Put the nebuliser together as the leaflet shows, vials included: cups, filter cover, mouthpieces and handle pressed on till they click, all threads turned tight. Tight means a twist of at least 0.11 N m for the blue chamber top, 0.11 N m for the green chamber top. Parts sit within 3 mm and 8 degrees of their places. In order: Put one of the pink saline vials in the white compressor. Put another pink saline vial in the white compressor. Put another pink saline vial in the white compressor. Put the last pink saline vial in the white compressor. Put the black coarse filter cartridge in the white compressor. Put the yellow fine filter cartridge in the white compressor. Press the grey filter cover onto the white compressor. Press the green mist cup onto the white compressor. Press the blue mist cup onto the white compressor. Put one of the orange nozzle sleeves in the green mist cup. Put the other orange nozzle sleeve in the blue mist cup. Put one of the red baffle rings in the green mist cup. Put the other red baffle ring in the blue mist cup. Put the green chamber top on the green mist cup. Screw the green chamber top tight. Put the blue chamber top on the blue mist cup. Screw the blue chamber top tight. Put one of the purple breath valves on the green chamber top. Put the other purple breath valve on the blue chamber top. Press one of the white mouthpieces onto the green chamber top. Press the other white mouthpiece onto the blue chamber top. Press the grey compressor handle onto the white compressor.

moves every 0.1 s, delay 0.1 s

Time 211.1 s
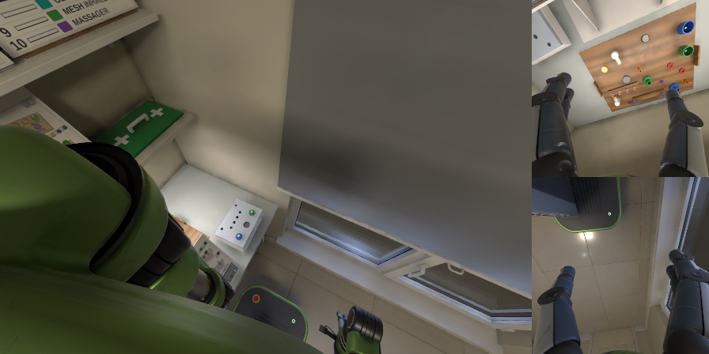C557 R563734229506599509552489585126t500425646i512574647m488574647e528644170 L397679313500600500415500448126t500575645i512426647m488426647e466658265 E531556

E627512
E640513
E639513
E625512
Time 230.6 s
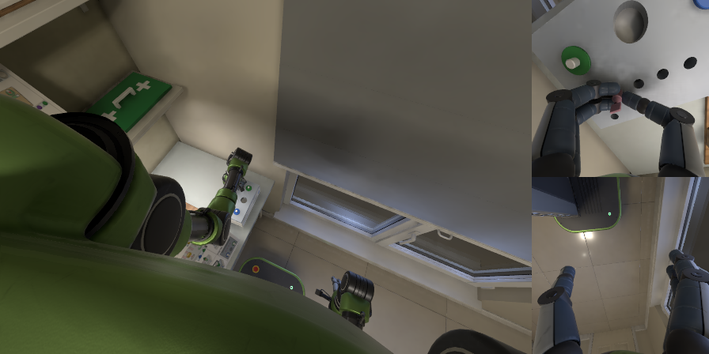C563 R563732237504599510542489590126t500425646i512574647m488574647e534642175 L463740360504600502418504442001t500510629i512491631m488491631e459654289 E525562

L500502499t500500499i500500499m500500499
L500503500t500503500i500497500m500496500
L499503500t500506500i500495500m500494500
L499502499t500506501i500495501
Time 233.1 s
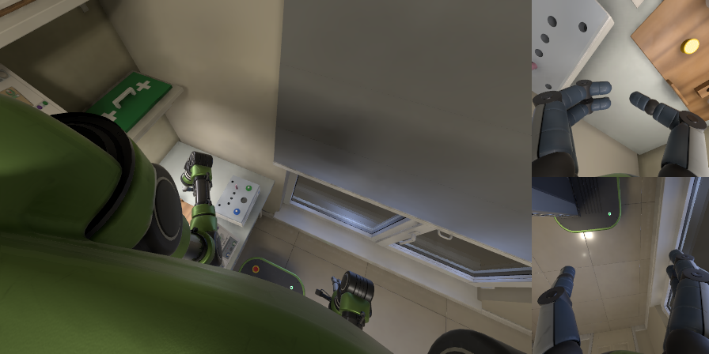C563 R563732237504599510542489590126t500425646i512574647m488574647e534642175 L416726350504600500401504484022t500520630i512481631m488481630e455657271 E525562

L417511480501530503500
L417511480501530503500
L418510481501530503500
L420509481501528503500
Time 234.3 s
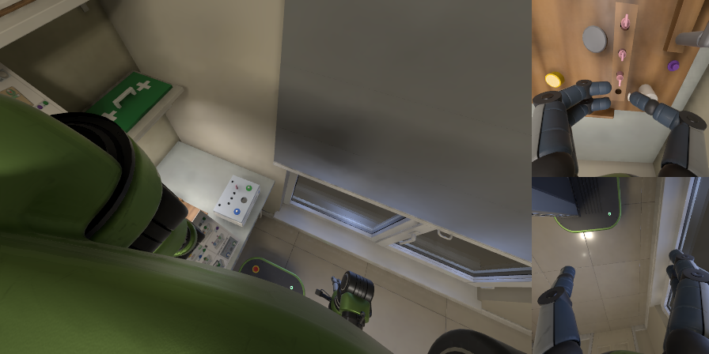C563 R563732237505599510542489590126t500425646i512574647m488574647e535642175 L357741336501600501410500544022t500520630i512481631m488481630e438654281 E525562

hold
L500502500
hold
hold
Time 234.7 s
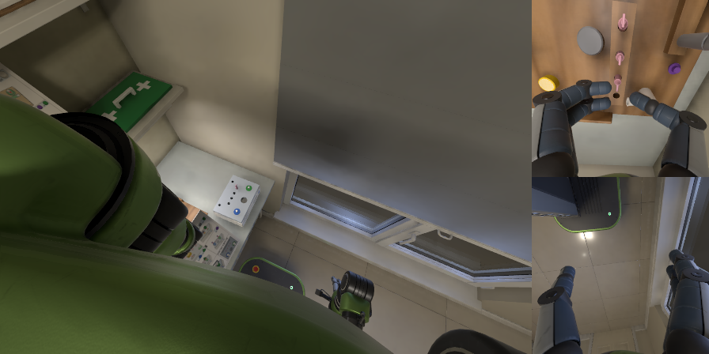C563 R563732237505599510542489590126t500425646i512574647m488574647e535642175 L357742336500600501410500544022t500520630i512481631m488481630e437654281 E525562

hold
hold
hold
L501499500
hold
L502499500
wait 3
L501507500
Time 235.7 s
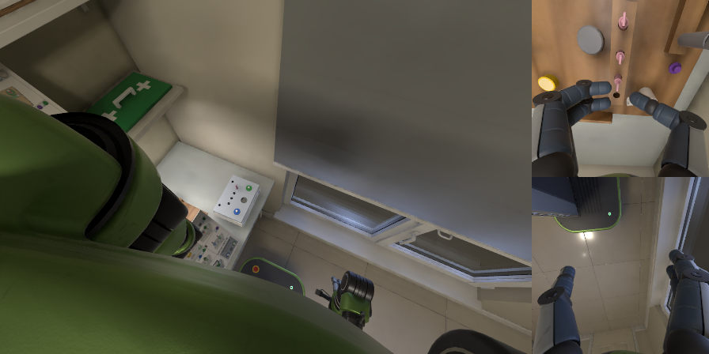C563 R563732237505599510542489590126t500425646i512574647m488574647e535642175 L357742337500600501410500544022t500520630i512481631m488481630e438654281 E525562

L501515499
L501523500499501501500
L500526499
L501525500
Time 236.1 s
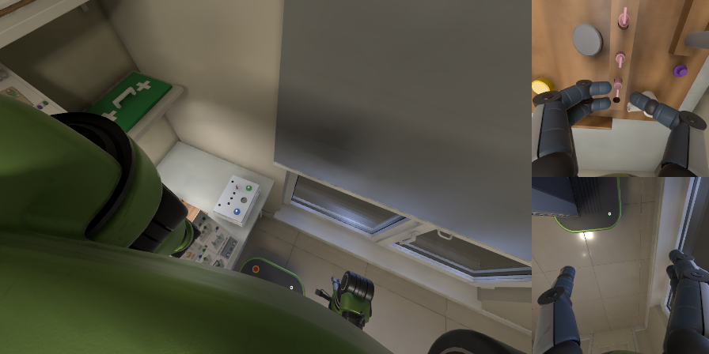C563 R563732237505599510542489590126t500425646i512574647m488574647e535642175 L357749337500600500411500545022t500520630i512481631m488481630e435653283 E525562

L501519500500500500500
L501512499
hold
hold
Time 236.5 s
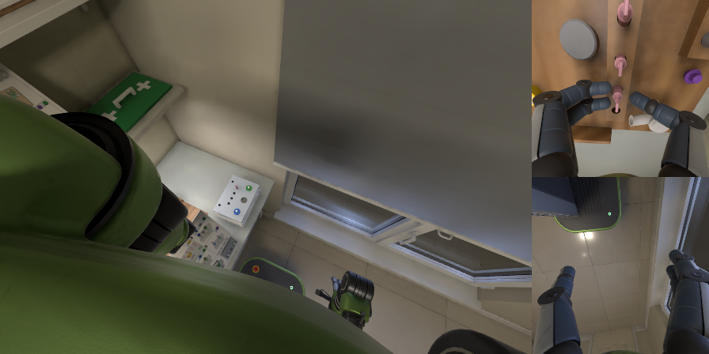C563 R563732237505599510542489590126t500425646i512574647m488574647e535642175 L357754337500600500411500545022t500520630i512481631m488481630e432652285 E525562

Lt500495500i500504500m500504500
Li500505500m500505500
Lt500495500i500505500m500505500
Lt500495500i500505500m500505500
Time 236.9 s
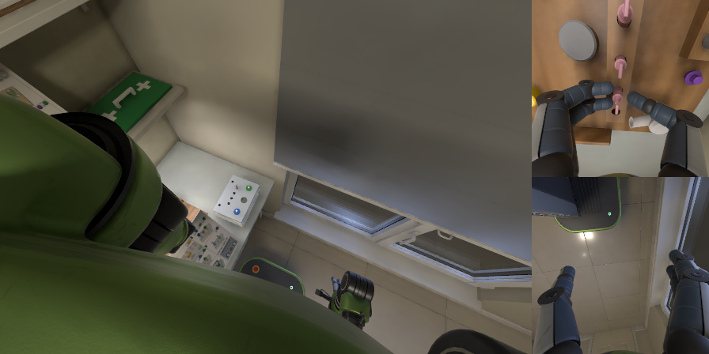C563 R563732237505599510542489590126t500425646i512574647m488574647e535642175 L357754336500600500411500545014t500516630i512485631m488485631e432652285 E525562

Lt500495500i500505500m500505500
L501499500t500495500i500505500m500505500
Lt500495500i500505500m500505500
Lt500495500i500505500m500505500
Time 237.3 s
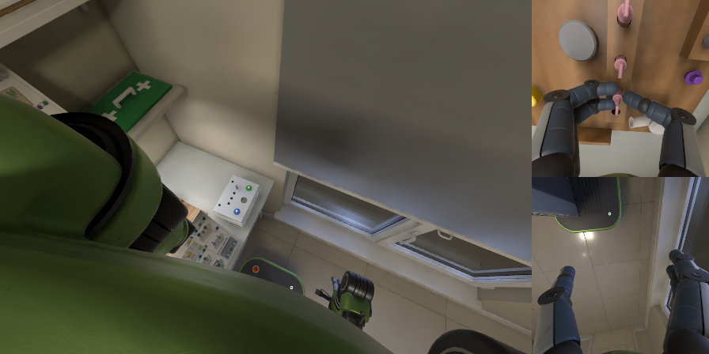C563 R563732237505599510542489590126t500425646i512574647m488574647e535642175 L357754337500600500411500545003t500510630i512490631m488490631e432652285 E525562

Lt500499500i500501500m500501500
Lt500498498i500501499m500501499
Li500501498
Lt500496498i500503499m500502499
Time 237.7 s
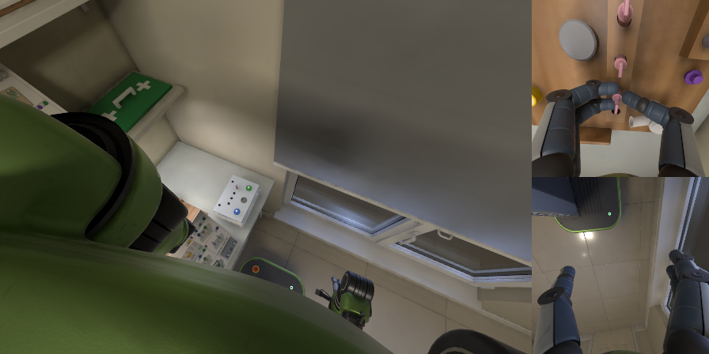C563 R563732237505599510542489590126t500425646i512574647m488574647e535642175 L357754337500600500411500545002t500509630i512490631m488491631e432652285 E525562

Li500503499
hold
hold
L500491499
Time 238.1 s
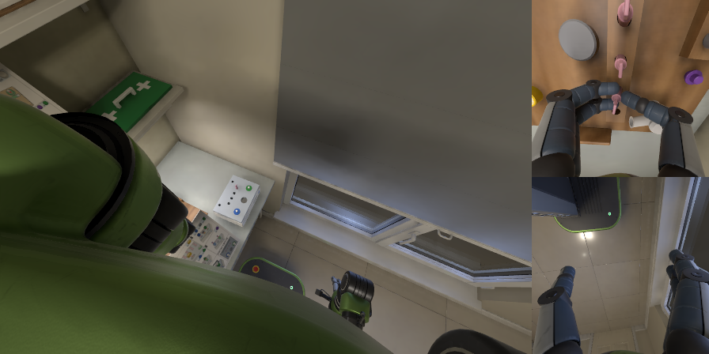C563 R563732237505599510542489590126t500425646i512574647m488574647e535642175 L357754337500600500411500545000t500509630i512491631m488492631e432652285 E525562

L501481499
L502468500
L505459501
L517459502
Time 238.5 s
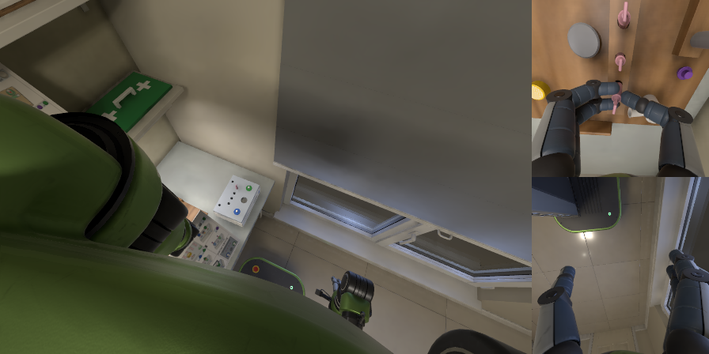C563 R563732237505599510542489590126t500425646i512574647m488574647e535642175 L358746337500600500410500545000t500508630i512491631m488492631e437654282 E525562

L532464504
L551472508
L566478511500499500500
L577483513
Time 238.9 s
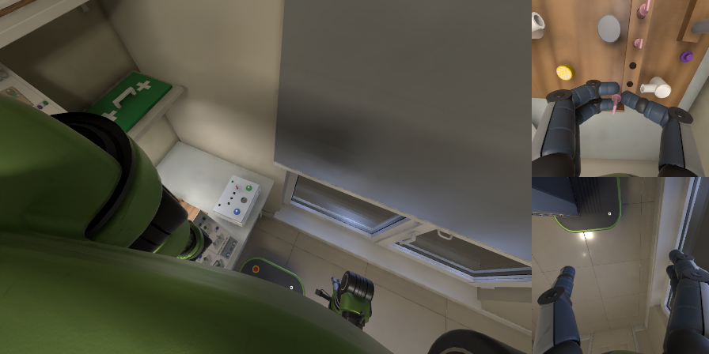C563 R563732237505599510542489590126t500425646i512574647m488574647e535642175 L371736339499600500410500545000t500508630i512491631m488492631e448656275 E525562

L582484514500498500500
L584485514
L584485514501498499500
L584486514501498499500
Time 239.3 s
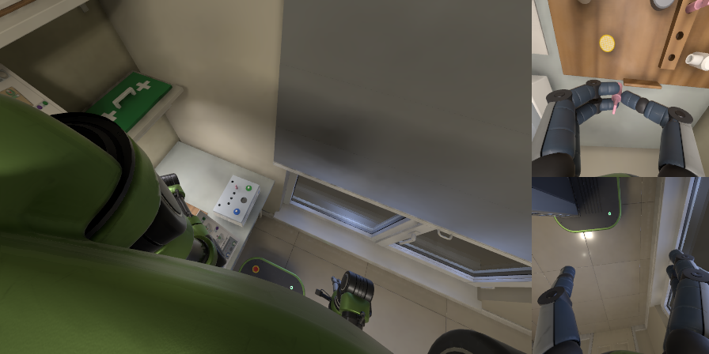C563 R563732237505599510542489590126t500425646i512574647m488574647e534642175 L397731344499600500410499543000t500508630i512491631m488492631e458657264 E525562

L585486514
L585486514500498499500
L584486514500498499500
L583486514
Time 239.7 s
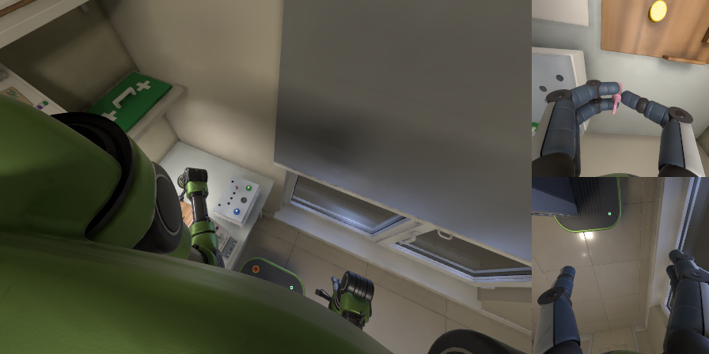C562 R563732237505599510542489590126t500425646i512574647m488574647e534642175 L424726348499600500409499541000t500508630i512491631m488492631e458656258 E525562

L581487513500498499500
L575488513
L567492511
L554501510
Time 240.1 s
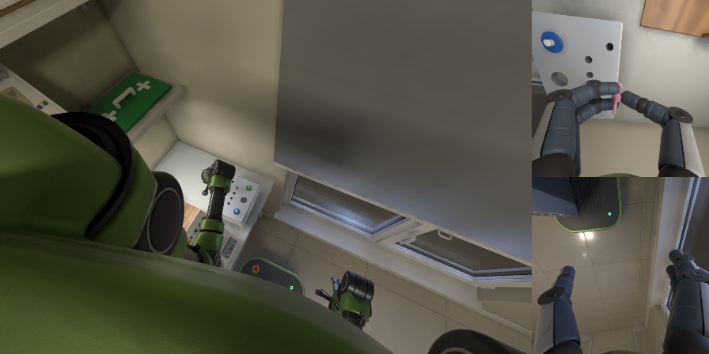C563 R563732237505599510542489590126t500425646i512574647m488574647e534642175 L449722352499600501408498539000t500508630i512491631m488492631e454656260 E525562

L541511507
L526519505
L514523502
L506523500
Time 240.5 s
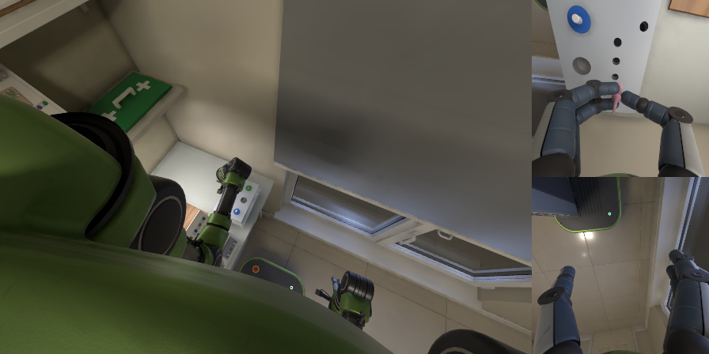C563 R563732237504599510542489590126t500425646i512574647m488574647e534642175 L459727354499600500408499539000t500508630i512491631m488492631e454657264 E525562

L502519500
L501513500
hold
hold
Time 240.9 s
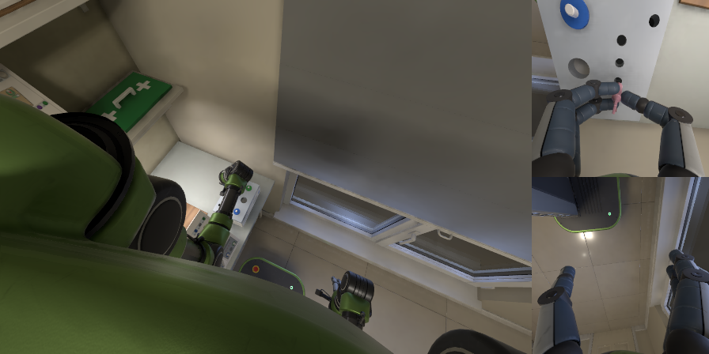C563 R563732237504599510542489590126t500425646i512574647m488574647e534642175 L460732354499600500408499539000t500508630i512491631m488492631e455657266 E525562

hold
hold
hold
L499500499
hold
L499500499
L499500499
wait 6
L500500499500499499500
L500501499498498498500
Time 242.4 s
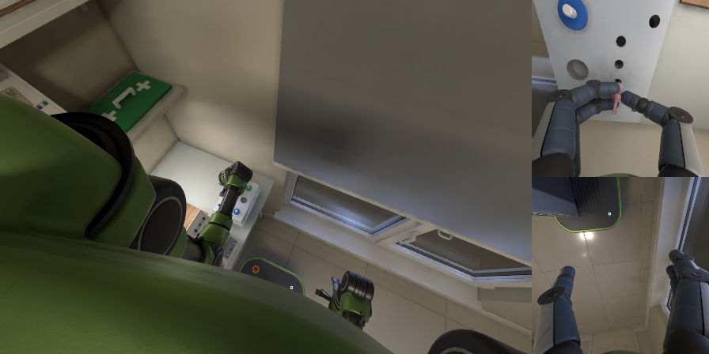C563 R563732237504599510542489590126t500425646i512574647m488574647e534642175 L459732354500600500408500539000t500508630i512491631m488492631e455657266 E525562

L500502499497497497500
L500502500497497497500
L500503500
L500504500
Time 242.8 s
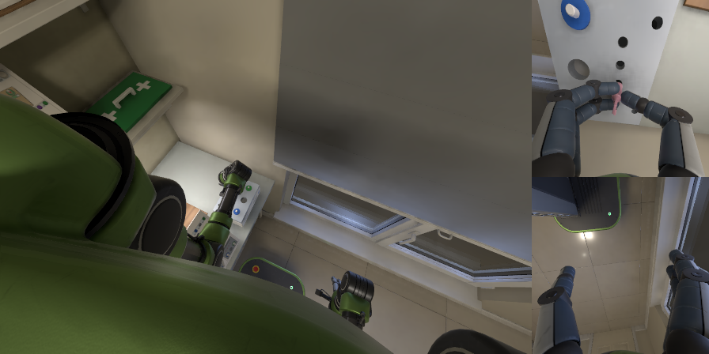C563 R563732237504599510542489590126t500425646i512574647m488574647e534642175 L460733354503600498407503537000t500508630i512491631m488492631e455657267 E525562

L500506499
L500507499
L500507499
L500507500
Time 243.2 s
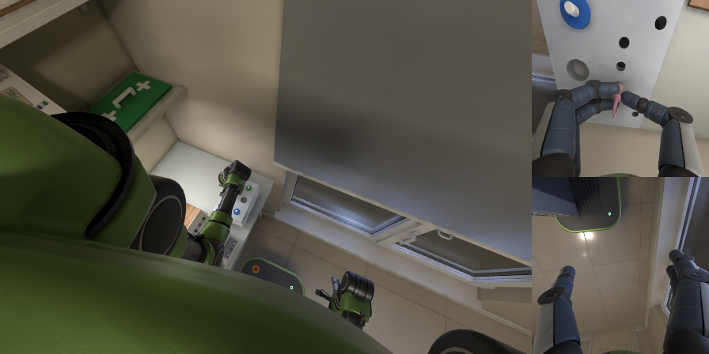C563 R563732237504599510542489590126t500425646i512574647m488574647e534642175 L460735354503600497407504536000t500508630i512491631m488492631e455657268 E525562

L500507500
L500507500
L500507499
L500506499
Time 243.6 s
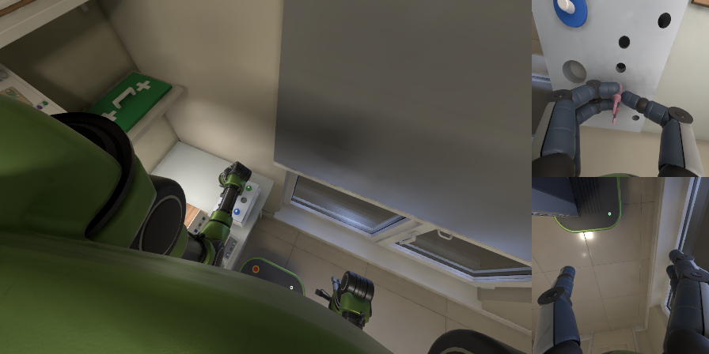C563 R563732237504599510542489590126t500425646i512574647m488574647e534642175 L460737354503600497407504536000t500508630i512491631m488492631e456657268 E525562

L500505499
L500504500
hold
hold
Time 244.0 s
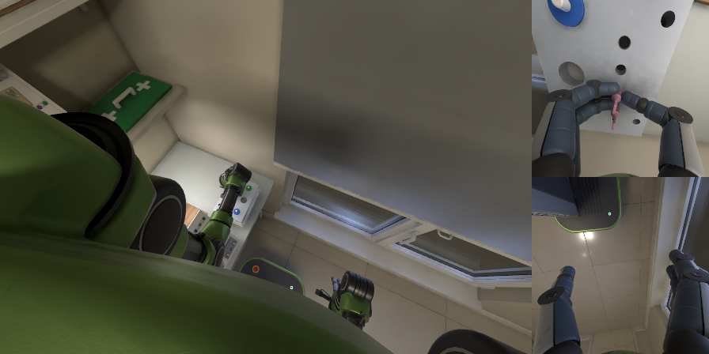C563 R563732237504599510542489590126t500425646i512574647m488574647e534642175 L460739354503600497407504536000t500508630i512491631m488492631e456657269 E525562

hold
hold
L500502499t500498499i500502499
L500503499t500502499i500499499m500498499
L500504499t500506500i500496500m500495500
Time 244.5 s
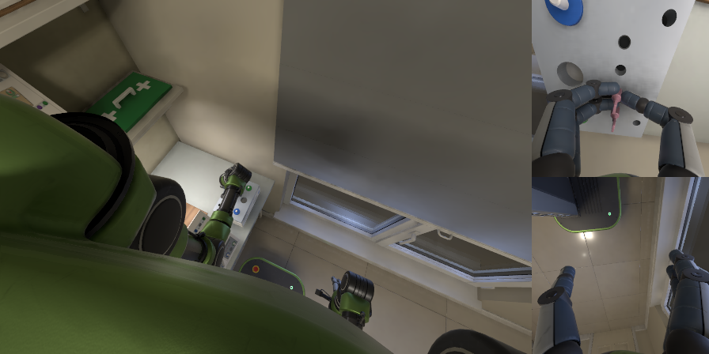C563 R563732237504599510542489590126t500425646i512574647m488574647e534642175 L460740354503600497407504536001t500509630i512490631m488491630e456657269 E525562

Lt500507500i500495500m500494500
Lt500506500i500495500m500494500
L499499500499500500500t500506501i500497500m500497500
Lt500505502i500499500
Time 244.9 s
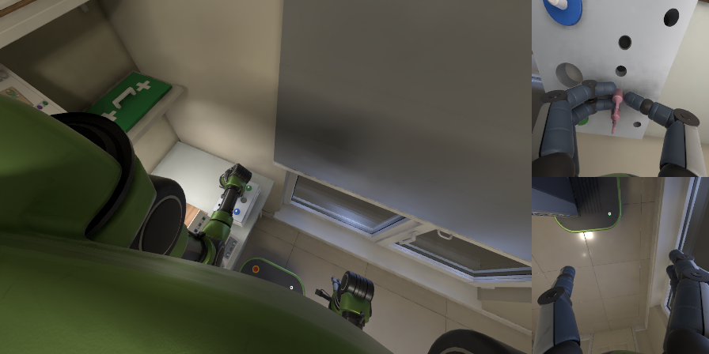C562 R563732237504599510542489590126t500425646i512574647m488574647e534642175 L460740354503600497407504536012t500514628i512485631m488485630e456657269 E525562

Lt500504502
Lt500503502
L500500499
hold
L500500499
Lt500496500i500505500m500505500
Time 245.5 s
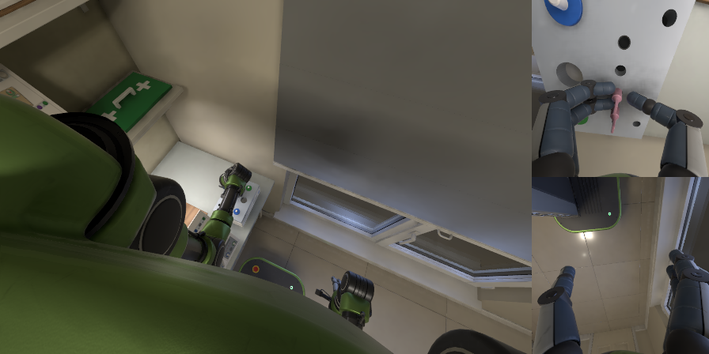C563 R563732237504599510542489590126t500425646i512574647m488574647e534642175 L460740354503600497407504536015t500517630i512485631m488485630e456657270 E525562

L500499499t500495500
Lt500495500i500505500
L500498500t500495500i500505500m500505500
Lt500495500i500505500m500505500
